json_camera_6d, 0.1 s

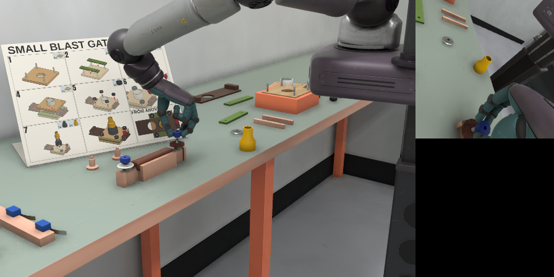R -73 -17 1200, 0 95 32, 97 -8 23, 14, tips 15 31 124, 24 58 124, 6 61 125, -10 43 56, -22 42 51. Base. Camera 448, 0 -95 -32
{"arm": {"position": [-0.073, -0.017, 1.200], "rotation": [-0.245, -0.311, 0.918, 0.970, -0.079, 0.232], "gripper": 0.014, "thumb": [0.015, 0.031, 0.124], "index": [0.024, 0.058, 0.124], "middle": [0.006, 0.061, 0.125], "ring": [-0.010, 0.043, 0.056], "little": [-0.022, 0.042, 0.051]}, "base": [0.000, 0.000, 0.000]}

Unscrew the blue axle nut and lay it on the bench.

{"arm": {"position": [-0.079, -0.024, 1.202], "rotation": [-0.043, -0.322, 0.946, 0.999, -0.016, 0.040], "gripper": 0.000, "thumb": [0.015, 0.039, 0.122], "index": [0.023, 0.055, 0.124], "middle": [0.006, 0.056, 0.123], "ring": [-0.010, 0.043, 0.056], "little": [-0.021, 0.042, 0.051]}, "base": [0.000, 0.000, 0.000]}
